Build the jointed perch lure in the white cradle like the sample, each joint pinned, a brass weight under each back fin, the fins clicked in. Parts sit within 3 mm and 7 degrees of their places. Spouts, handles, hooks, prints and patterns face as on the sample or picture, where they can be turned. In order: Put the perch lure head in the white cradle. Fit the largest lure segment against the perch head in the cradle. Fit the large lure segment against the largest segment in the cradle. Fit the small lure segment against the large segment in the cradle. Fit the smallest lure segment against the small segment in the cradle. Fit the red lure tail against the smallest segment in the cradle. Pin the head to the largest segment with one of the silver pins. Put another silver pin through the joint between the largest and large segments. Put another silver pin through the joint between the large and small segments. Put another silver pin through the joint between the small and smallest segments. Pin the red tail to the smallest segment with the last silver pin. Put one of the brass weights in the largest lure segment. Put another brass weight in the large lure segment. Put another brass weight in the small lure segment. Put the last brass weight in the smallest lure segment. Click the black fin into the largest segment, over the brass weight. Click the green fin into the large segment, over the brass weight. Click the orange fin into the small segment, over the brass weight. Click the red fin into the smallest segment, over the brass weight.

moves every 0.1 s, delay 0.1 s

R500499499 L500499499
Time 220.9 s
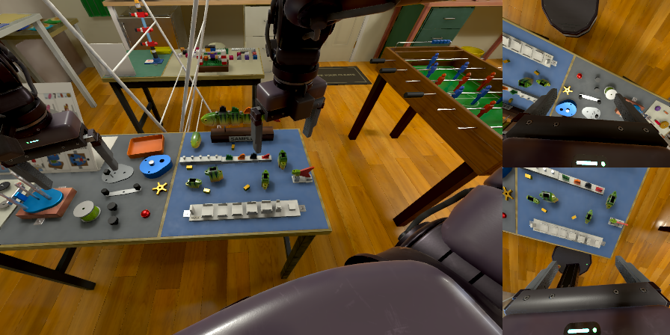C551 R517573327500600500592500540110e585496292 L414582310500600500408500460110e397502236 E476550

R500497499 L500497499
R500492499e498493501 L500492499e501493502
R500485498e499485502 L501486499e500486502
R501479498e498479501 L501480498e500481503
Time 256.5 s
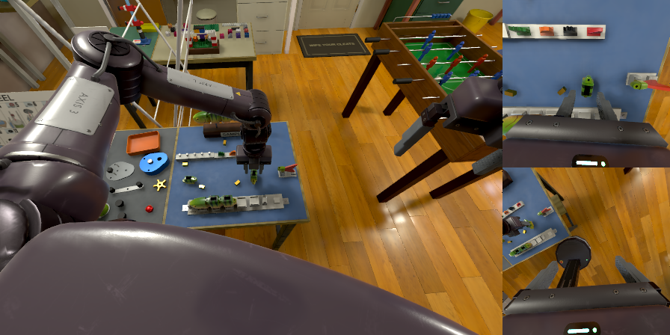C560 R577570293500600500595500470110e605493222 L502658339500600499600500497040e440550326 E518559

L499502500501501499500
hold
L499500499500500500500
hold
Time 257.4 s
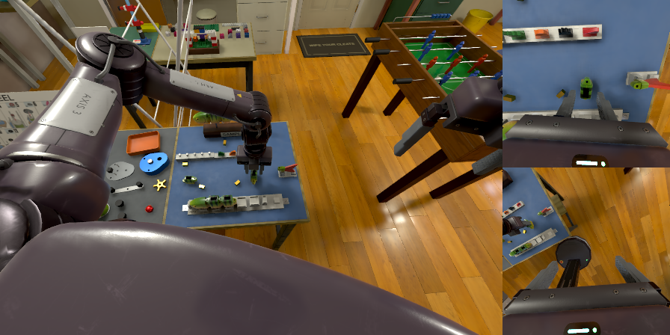C560 R577570293500600500595500470110e606493222 L502660339500600500600500495040e441551326 E518559

L499514500
L499517499
L499514499
L500508499
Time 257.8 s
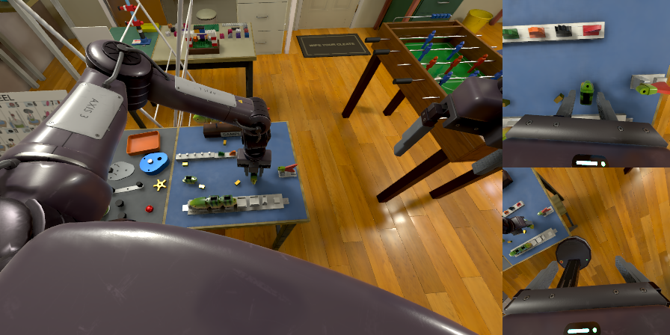C560 R577570293500600500595500470110e606493223 L502666339500600500600500495040e442554326 E518559

hold
L499500499
L499499499500500500460
L499500499
hold
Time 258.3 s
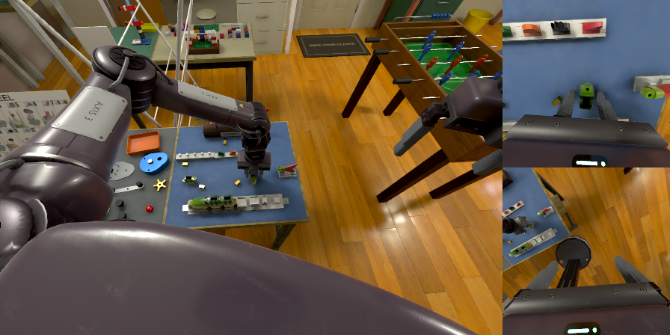C560 R577570293500600500595500470110e606493223 L502668339500600500600500495040e443556326 E518559

hold
hold
hold
hold
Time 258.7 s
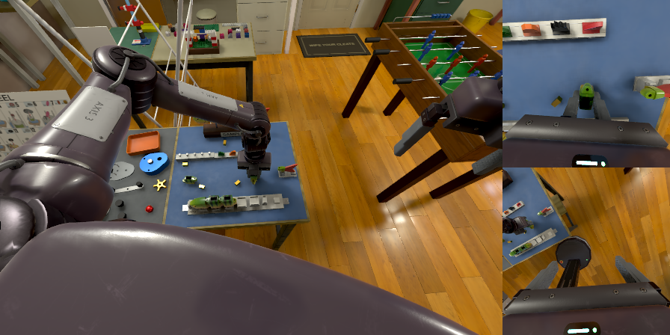C560 R577570293500600500595500470110e606493222 L502668339500600499600500495025e443556326 E518559

hold
L499493498500498500500
L498486496500494500500
L496484490501483500500
L493486483500471500500
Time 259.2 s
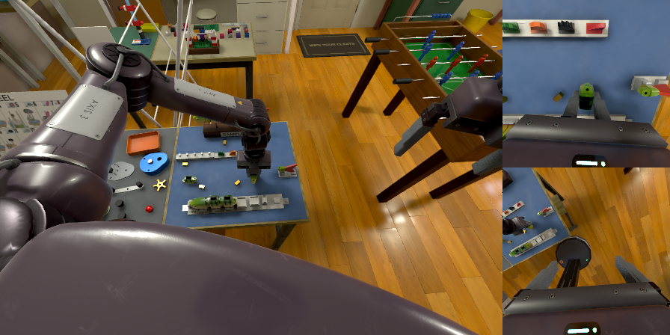C560 R577570293500600500595500470110e605493222 L502664338500600500600500502025e441555326 E518559

L491488480500465500500e485502498
L491490479500463500500e487501498
L492491479500463500500
L492491479500463500500
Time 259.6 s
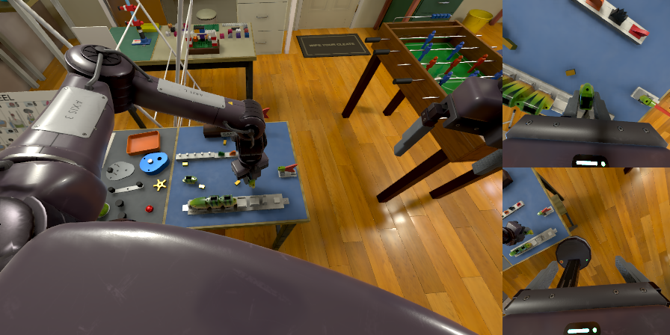C560 R577569293500600500595500470110e606493223 L498659330500600500585500553025e434555325 E518559

L491492479500462500500
L491493478500462500500
L492494479500463500500
L492496479499463500500
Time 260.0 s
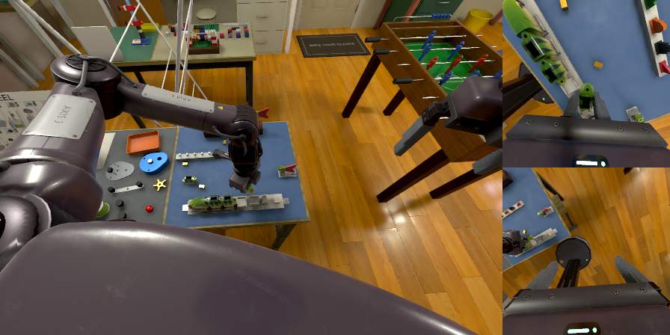C560 R577569293500600500595500470110e606493223 L495656320500600501543499590025e428558323 E518559

L492500482499467500500e494504497
L494503485500473500500
L496506490500482500500
L497508494500491500500
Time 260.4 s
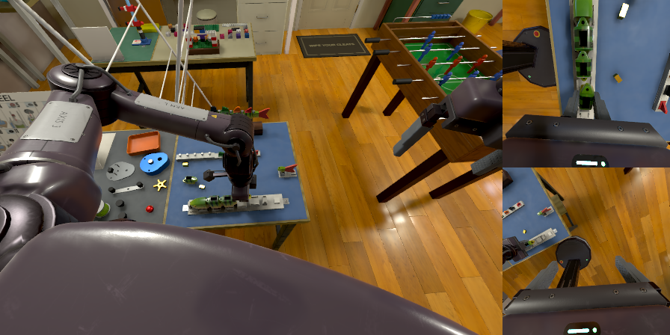C560 R577570294500600500595500470110e606493223 L492657313500600500498500600025e425561322 E518559

L499506497500496500500
L499503498
hold
hold
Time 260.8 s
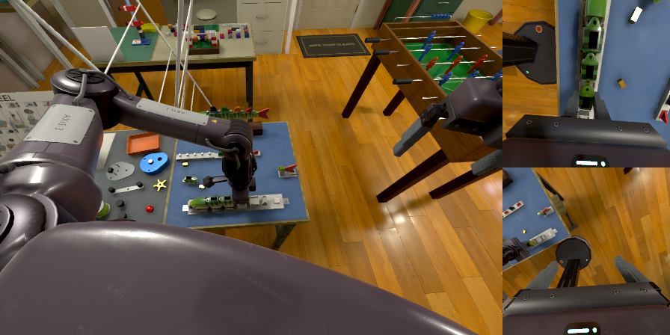C560 R577570294500600500595500470110e606493223 L492659312500600500493500600025e424563321 E518559

hold
L499502500
L498506501
L498507500
L499507500
